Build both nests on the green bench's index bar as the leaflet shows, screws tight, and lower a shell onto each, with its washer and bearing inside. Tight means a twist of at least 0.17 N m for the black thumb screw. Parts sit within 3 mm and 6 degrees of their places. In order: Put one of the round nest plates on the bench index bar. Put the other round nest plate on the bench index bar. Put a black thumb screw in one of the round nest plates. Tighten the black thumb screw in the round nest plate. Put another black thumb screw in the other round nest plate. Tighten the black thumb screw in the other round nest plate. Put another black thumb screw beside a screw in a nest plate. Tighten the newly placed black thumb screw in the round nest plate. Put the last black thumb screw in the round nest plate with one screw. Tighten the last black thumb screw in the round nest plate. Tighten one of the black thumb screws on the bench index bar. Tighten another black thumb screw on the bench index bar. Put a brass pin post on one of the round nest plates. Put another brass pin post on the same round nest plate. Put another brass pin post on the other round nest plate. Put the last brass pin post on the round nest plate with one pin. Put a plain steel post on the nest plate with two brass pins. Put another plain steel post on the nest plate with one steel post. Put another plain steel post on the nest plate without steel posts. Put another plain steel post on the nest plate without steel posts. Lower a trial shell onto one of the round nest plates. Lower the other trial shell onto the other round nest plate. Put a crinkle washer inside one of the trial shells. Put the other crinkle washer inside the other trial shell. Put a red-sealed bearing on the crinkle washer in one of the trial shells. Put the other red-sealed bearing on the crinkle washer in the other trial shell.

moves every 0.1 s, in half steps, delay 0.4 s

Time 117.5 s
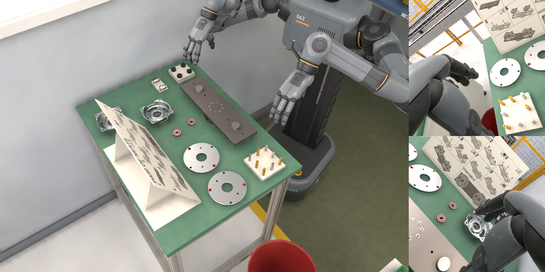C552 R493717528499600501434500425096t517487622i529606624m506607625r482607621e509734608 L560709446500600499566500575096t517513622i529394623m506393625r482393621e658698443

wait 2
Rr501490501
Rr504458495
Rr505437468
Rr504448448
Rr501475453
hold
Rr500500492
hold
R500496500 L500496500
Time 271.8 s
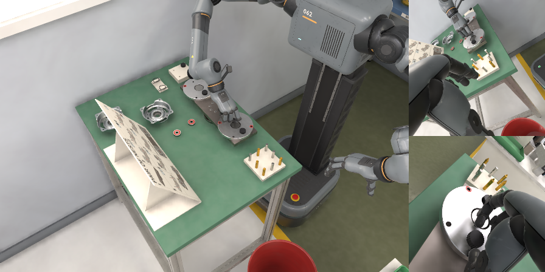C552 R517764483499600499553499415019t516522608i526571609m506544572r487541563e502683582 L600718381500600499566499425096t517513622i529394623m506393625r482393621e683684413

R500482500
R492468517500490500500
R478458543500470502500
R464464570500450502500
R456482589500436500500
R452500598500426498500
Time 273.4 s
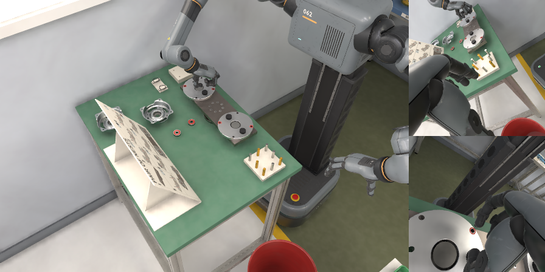C552 R495758527500600498596501529019t517522608i526571609m506544575r487541567e504675588 L600718381500600499566499425096t517513622i529394623m506393625r482393621e683684413

R452508598502410500500
R450512600502414500500
R450516600502420502500
R455530591502430502500
R466550570500444502500
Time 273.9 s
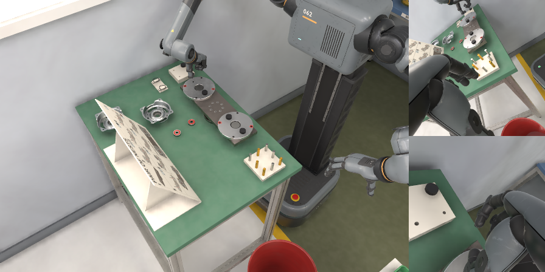C552 R483760552500600498540502591019t517522608i526571609m506544575r487541567e507668593 L600718381500600499566499425096t517513622i529394623m506393625r482393621e683684413

R478556545500462502500
R489544521
R497526506
R500510498
R502502498500498500500
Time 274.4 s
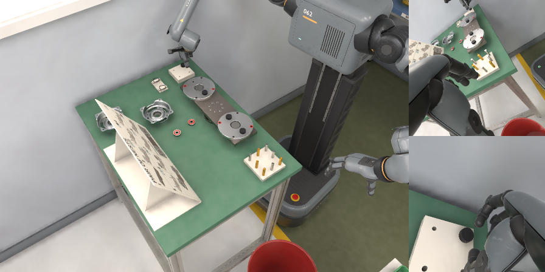C552 R471767576501600499474501596019t517522608i526571609m506544575r487541567e514658602 L600718382500600499566499425096t517513622i529394623m506393625r482393621e683684413

hold
hold
Rt500505500i499495500
R498502500
hold
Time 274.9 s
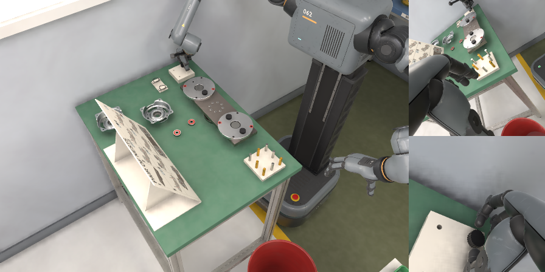C552 R470774578501600500466501594019t517522608i526571609m506544575r487541567e514661602 L600718381500600499566499425096t517513622i529394623m506393625r482393621e683684413

Ri499495500
R500500500t500497500
Ri499495500
Rt500500499i500499499
Rt501505498i500497498m500500498r500500498
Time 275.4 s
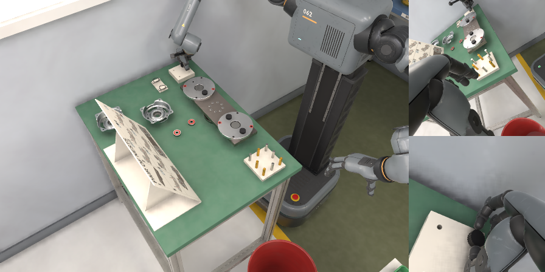C552 R470774578501600500466501594013t517526608i526567609m506544575r487541567e514661602 L600718381500600499566499425096t517513622i529394623m506393625r482393621e683684413

Rt501507498i500496497m500500497r500500497
R500498500t501503499i500498499
R500492500t500502500i500497499m500500497r500500497
R500484500m500500497r500500497
R500470500m500500497
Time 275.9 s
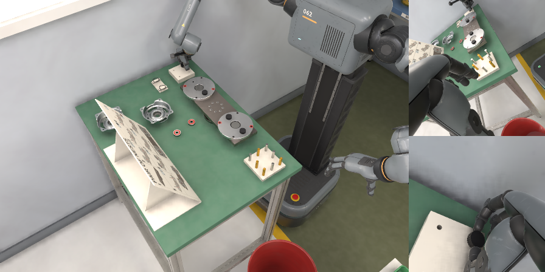C552 R470774578501600500466501594012t517525607i525563608m506544574r487541566e514661602 L600718381500600499566499425096t517513622i529394623m506393625r482393621e683684413

R501458496502496500500m500500497r500500497
R508454471502466500500
R516456444500434500500m500500497r500501498
R519466434500418500500i500496499
R521476436500414500500t501502499i500495498m500501498r500501498
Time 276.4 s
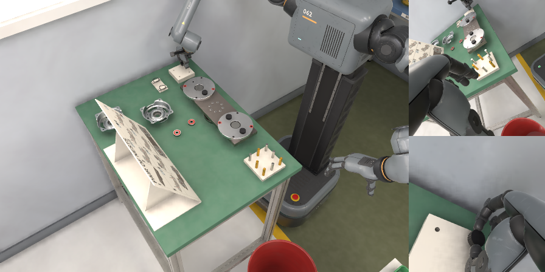C552 R469770578501600500466501594010t517527608i525563608m506544569r487541562e515658602 L600718381500600499566499425096t517513622i529394623m506393625r482393621e683684413

R518482442500414500500t501503499i500494498m500501498r500501498
R516484444498414500500t501504498
R516486444498414500500t501505498i500493497r500501499
R516486442498414500500t501506498m500500499
R519486436498416500500e519484507
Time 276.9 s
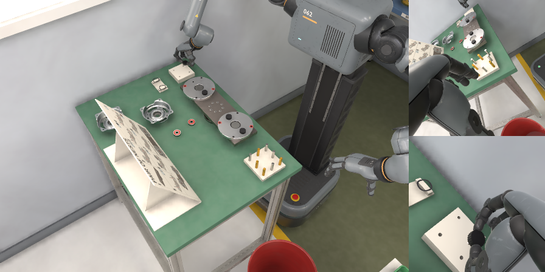C552 R473760564500600501420500560010t517527608i525563609m506544566r487542559e520649605 L600718381500600499566499425096t517513622i529394623m506393625r482393621e683684413

R519490434498418500500
R514504443498436500500
R509518461500458500500
R503516478498478500500
hold
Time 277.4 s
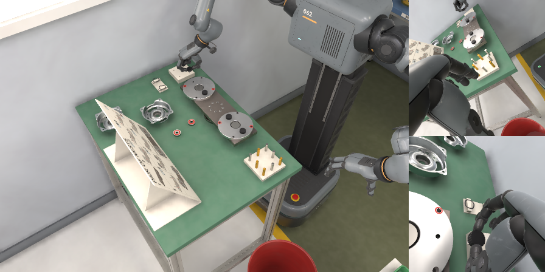C552 R478756548500600501401500484010t517528607i525563609m506545564r486543557e526642606 L600718381500600499566499425096t517513622i529394623m506393625r482393621e683684413

hold
hold
R502504500
R502510500
R502514500
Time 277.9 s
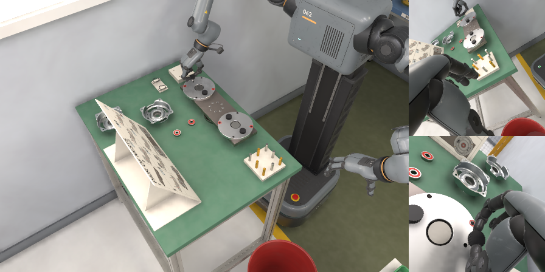C552 R480758539499600501413500450010t517528608i525563609m506545564r486543557e524644606 L600718381500600499566499425096t517513622i529394623m506393625r482393621e683684413

R502514502
hold
R500502500
hold
hold
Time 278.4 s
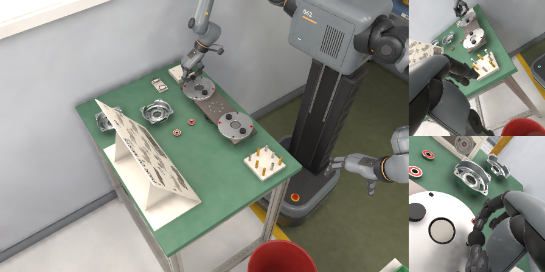C552 R481760539499600500413500450010t517528608i525563609m506545564r486543557e523645606 L600718381500600499566499425096t517513622i529394623m506393625r482393621e683684413

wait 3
R500500498
hold
R500500500
hold
hold
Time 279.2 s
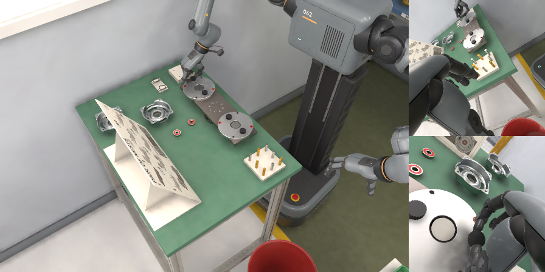C552 R481761539499600500413500450010t517528608i525563609m506545564r486543557e523646606 L600718381500600499566499425096t517513622i529394623m506393625r482393621e683684413

R502506500
R502512500
R500514500
R500512500
R500508500
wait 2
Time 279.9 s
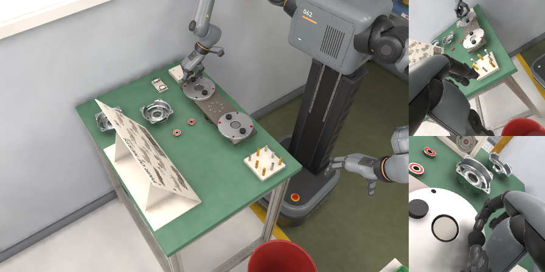C552 R481762539499600500413500450010t517528608i525563609m506545564r486543557e522647605 L600718381500600499566499425096t517513622i529394623m506393625r482393621e683684413

hold
R500502500500532500500
R502504502500568500500
R502502500500592500500
R504502501502606500500
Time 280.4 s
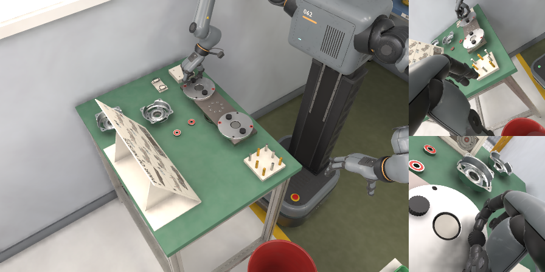C552 R481764539499600500413499450010t516528607i525563608m506545564r486543557e521648605 L600718381500600499566499425096t517513622i529394623m506393625r482393621e683684413

R504504501502612500500
R504504501500612498500
R504502499500612498500e456564450
R504502499502614498500
R503502496502612500500
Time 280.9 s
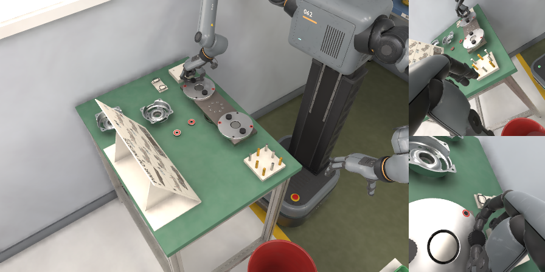C552 R481764540499600500402499521009t516528607i525563609m506545564r486543557e515656602 L600718381500600499566499425096t517513622i529394623m506393625r482393621e683684413

R503502496500614500500
R503502496500614500500
R503504496500612498500
R501502496500612498500
R501502496500612498500
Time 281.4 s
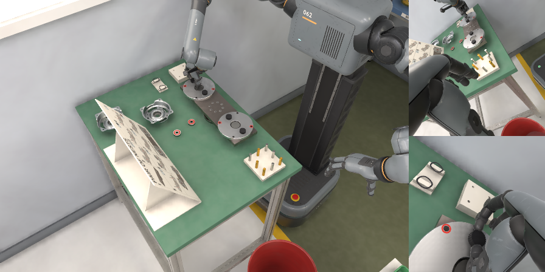C552 R482764539499600500469500595009t516528607i525563609m506545564r486543557e505672591 L600718381500600499566499425096t517513622i529394623m506393625r482393621e683684413

R501502496498614500500t503505498i499493497
R499502496498614500500
R499502496500612500500
R496502497500612500500
R496502497498612500500
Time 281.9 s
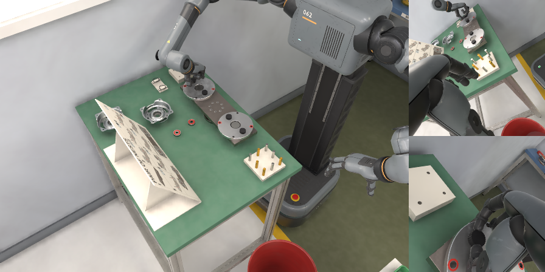C552 R482764539500600500567500574009t516528607i525563608m506545564r486543557e504682586 L600718381500600499566499425096t517513622i529394623m506393625r482393621e683684413

R496502499498614500500
R496502499498612500500
R498502502498614500500
R498502502498614502500
R498502502500612500500
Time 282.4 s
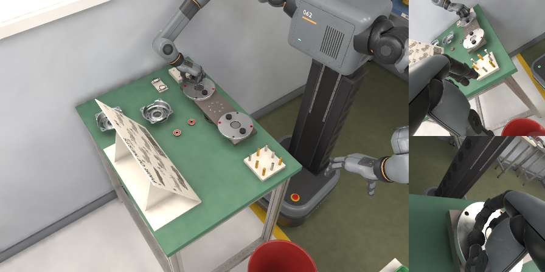C552 R482764538499600500598501479010t517528607i525563608m506545564r486543557e509682595 L600718381500600499566499425096t517513622i529394623m506393625r482393621e682684413

R498500502500598500500
R498502500498580500500
R500502500500548500500
R500502500502518502500
R500502500500504502500
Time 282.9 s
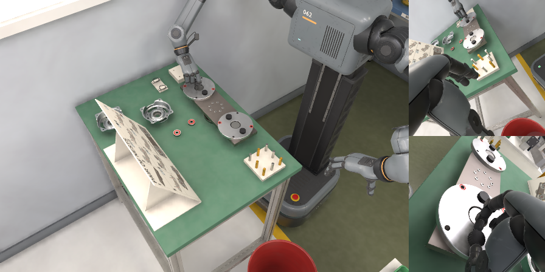C552 R481764538499600500533501406009t517528607i525563609m506545564r486543557e519666608 L600718382500600499566499425096t517513622i529394623m506393625r482393621e682684413

hold
hold
Rt501504499i499495498
Rt501501499i500498499
R500500498t500499500i500501500
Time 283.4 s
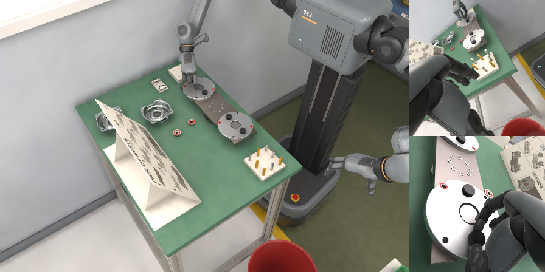C552 R481764538499600500504500400009t517528607i525563608m506545564r486543557e521656608 L600718381500600499566499425096t517513622i529394623m506393625r482393621e683684413

R500500498500494500500t500498500i500501500
R501496496500468500500t500498500i500502500
R503494496500436500500t500497500i500502500
R503496496500410500500t500495501i500506500m500500502r500499501
R500498498502396500500t500495500m500499505r500499505
R502500500502390500500t500497499m500498507r500497507
R504500499502386498500t500501499i500502500m500499507r500498507
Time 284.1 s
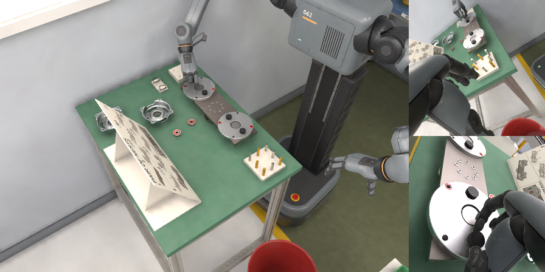C552 R481764538498600500520500402013t517525608i526564609m506545564r486543557e521658608 L600718381500600499566499425096t517513622i529394623m506393625r482393621e683684413

R504498499502386498500m500500506r500499505
R502498500502386500500
R502498502502388500500
R504498501502388500500m500500501r500500501
R504498501502388500500m500500501
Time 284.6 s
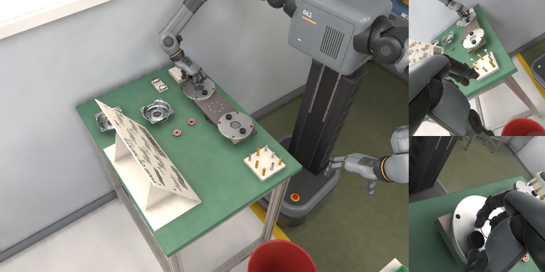C552 R482764538499600499593500462019t517521607i526570609m506543571r487540564e513679601 L600718381500600499566499425096t517513622i529394623m506393625r482393621e683684413

R502498502502386500500
R501500504502386500500
R501500504502388500500
R499498504502388500500
R499498504500386500500
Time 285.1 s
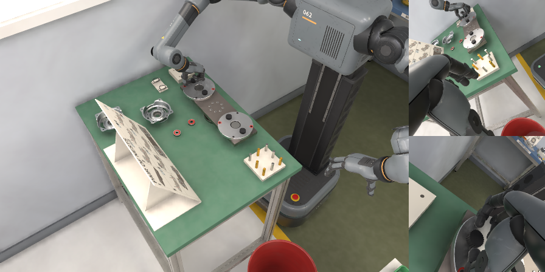C552 R482764538500600499579501561019t517522607i526571609m506544575r487540567e505684589 L600718381500600499566499425096t517513622i529394623m506393625r482393621e683684413

R499498504500386500500
R499498504500390500500
R497500504500390502500
R497500504500390502500
R498500502500390500500
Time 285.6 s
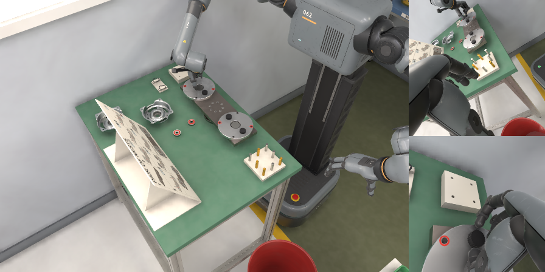C552 R482764539500600499486501599019t517522607i526571609m506544575r487540567e504677588 L600718381500600499566499425096t517513622i529394623m506393625r482393621e683684413

R498500500500390500500
R496498499498388500500
R496498499498390500500
R498500500498402500500
R498500500498422500500
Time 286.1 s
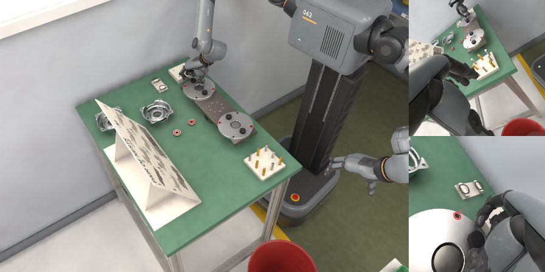C552 R481764539500600501407499537019t517522607i526571609m506544575r487540567e511663599 L600718381500600499566499425096t517513622i529394623m506393625r482393621e682684413

R496498501498454500500
hold
R500500500
R500500500
Rt501502500i500497500
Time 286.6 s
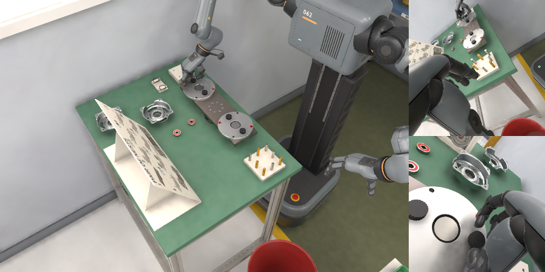C552 R481763539499600501412499452019t517522607i526571609m506544575r487540567e521649605 L600718381500600499566499425096t517513622i529394623m506393625r482393621e682684413

R500502500t500505500i499495500
R500506500
Ri500495500
Rt500499500i499495500
Rt500497500
R500500500500504500500t500498500i500499500
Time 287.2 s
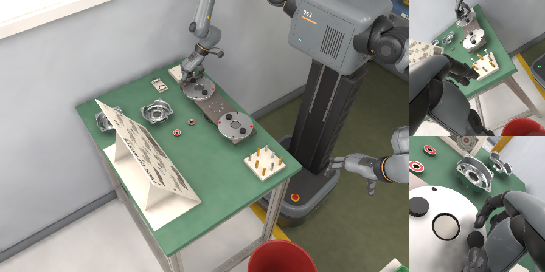C552 R481763539499600500413499450016t517524607i526568609m506544575r487540567e522648605 L600718381500600499566499425096t517513622i529394623m506393625r482393621e683684413

R500500500500532500500t501502499i500498498m500500499r500500499
R502500502500564500500t501506498i500496497m500500497r500500497
R504500503500590500500t501508498i500494497
R504500501500604500500t501506499m500500497r500500497
R504500501502610500500t501506498i500492497m500500497r500500497e450564465
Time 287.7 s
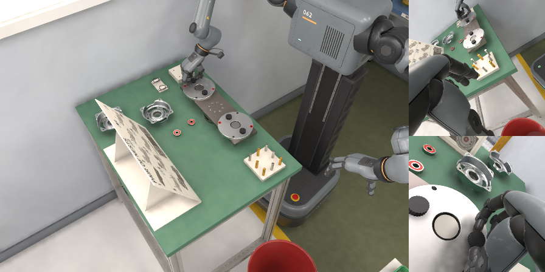C552 R481764539499600500413499451013t517524607i525563609m506544575r487540567e521648605 L600718381500600499566499425096t517513622i529394623m506393625r482393621e683684413

R504500501502612500500t501506498m500500497r500500497
R504500499502612500500m500500497r500500497
R504500499500612498500m500500497r500500497
R504500499500612498500
R505500497500612500500m500500497r500501498
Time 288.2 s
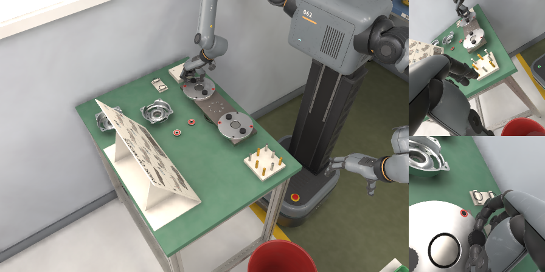C552 R481764540500600500405500531009t517527607i525563609m506544571r487540563e513660601 L600718381500600499566499425096t517513622i529394623m506393625r482393621e683684413

R503500496500612500500
R503500496500612498500
R503500496500610500500m500501498r500501499
R501500496500610500500
R501500496498610500500
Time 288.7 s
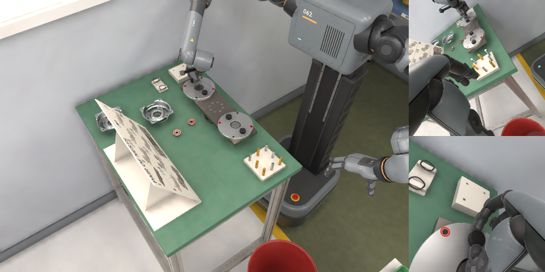C552 R482764539500600500480500598009t517528607i525563609m506544567r487541559e505676589 L600718381500600499566499425096t517513622i529394623m506393625r482393621e683684413

R501500496498610502500
R499500496500610502500e514498528
R499500496500610500500
R498500498498610500500
R498500498498610500500
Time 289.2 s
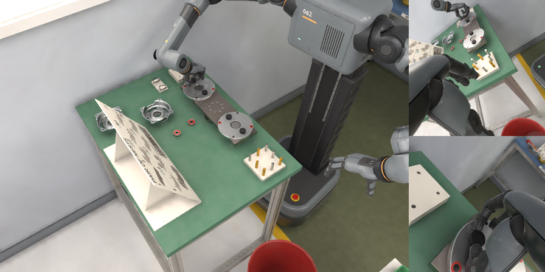C552 R482764538500600500575500566010t517528607i525563609m506545564r487542557e505684587 L600718381500600499566499425096t517513622i529394623m506393625r482393621e683684413

R498500500500610500500
R498498500500610502500
R498498500500612502500
R498498500498608502500
R498498500498596502500
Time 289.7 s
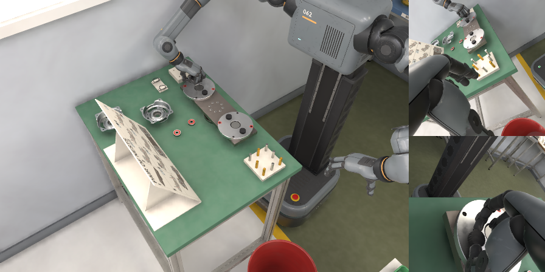C552 R482764538500600500595500468010t517528607i525563609m506545564r487542557e511681598 L600718382500600499566499425096t517513622i529394623m506393625r482393621e682684413

R498498500500578500500
R500500500502546500500
R500500498
hold
hold
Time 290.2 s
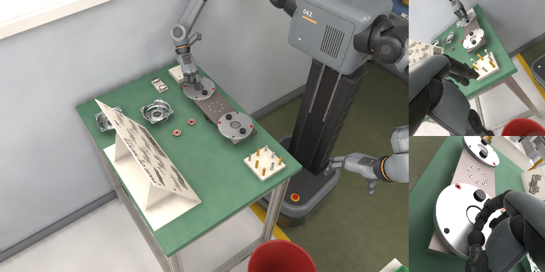C552 R481764538499600500524500403010t517528607i525563609m506545564r487542557e521663609 L600718382500600499566499425096t517513622i529394623m506393625r482393621e682684413

R500498498t501503499i500496498
R500498498500500500500t499500500i500499500
Rt500499500i500501500
R500498498500494500500t500498500i500502500
R501496496500466502500t500498500i500503500
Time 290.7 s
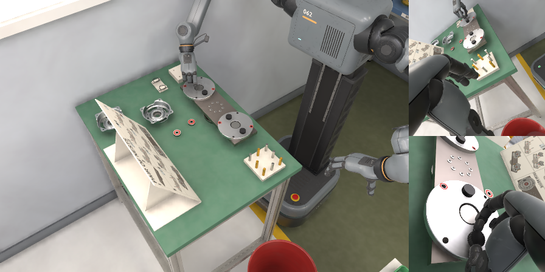C552 R481764538499600501504501400010t517528608i525563609m506545564r487542557e521657608 L600718382500600499566499425096t517513622i529394623m506393625r482393621e683684413

R503494496500434500500t500497500i500503500
R502498498500408500500t500494501i501506500m500499504r500499503
R504502501500392500500t500494501m500499507r500499505
R506502501502386498500t500498499m500498508r500499505
R506500501504386499500t500502499m500500506r500499506
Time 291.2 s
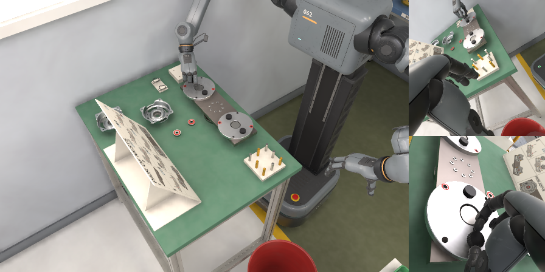C552 R481764538498600500513500401013t517525608i526565609m506545564r487542557e521659609 L600718381500600499566499425096t517513622i529394623m506393625r482393621e683684413

R504500501504386501500m500500504
R504500501502386500500m500501503r500500503
R506500501502386500500r500500502
R504498503504386501500
R503498505504386501500
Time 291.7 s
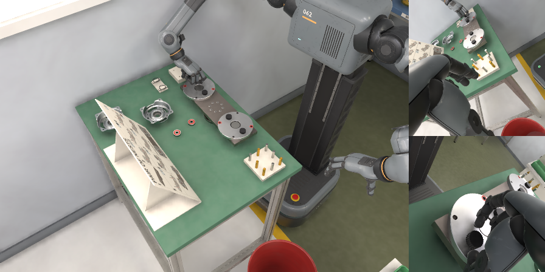C552 R481764538499600498588501452020t517520608i526571609m506543572r487541563e513679601 L600718382500600499566499425096t517513622i529394623m506393625r482393621e683684413

R503500505502386500500
R501500504502386500500
R499498506504388501500
R499498506504388501500
R499498506502386500500
